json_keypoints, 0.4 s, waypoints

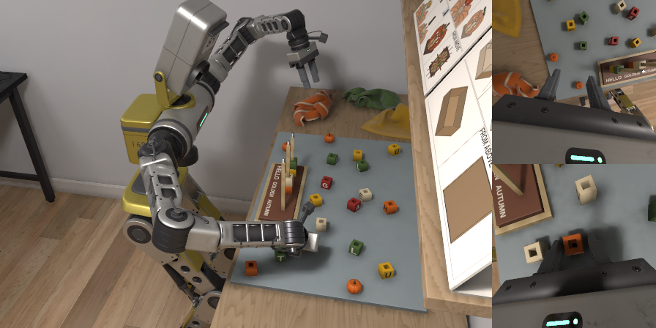R 446 -232 33, 6 64 -77, 99 -10 -1, 47. L 410 275 277, 34 -16 -93, -42 -91 0, 47. Base. Camera 538 -1213 1027, -19 78 -59, 98 21 -4
{"right": {"points": [438.5, -308.3, 125.2, 412.5, -228.2, 33.4, 479.4, -235.1, 33.0]}, "left": {"points": [369.2, 293.5, 387.9, 395.7, 244.3, 276.5, 423.9, 305.3, 276.5]}, "base": [0.0, 0.0, 0.000]}

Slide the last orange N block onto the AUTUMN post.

{"right": {"points": [438.4, -308.5, 125.5, 436.0, -230.8, 33.5, 455.9, -232.9, 33.4]}, "left": {"points": [369.1, 293.6, 387.8, 395.6, 244.4, 276.5, 423.7, 305.4, 276.5]}, "base": [-0.1, 0.0, 0.000]}
